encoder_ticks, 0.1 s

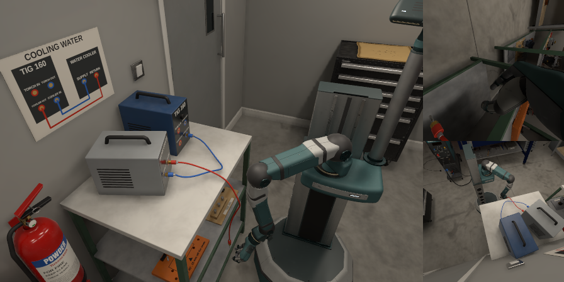R joints 49 92 105 -60 -71, 308 -330 448, -17 -67 -72, 96 3 -26, 19, tips 15 23 124, 15 71 126, 6 43 74. Torso joints 551. Base. Camera 1060 -107 1725, -74 -33 -59, -39 92 -3
2610,3089,3246,1367,1241,19,15,23,124,15,71,126,6,43,74,551,0,0,2048

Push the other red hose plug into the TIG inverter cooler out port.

2624,3102,3253,1344,1336,19,15,23,124,15,70,126,6,43,74,551,0,0,2048
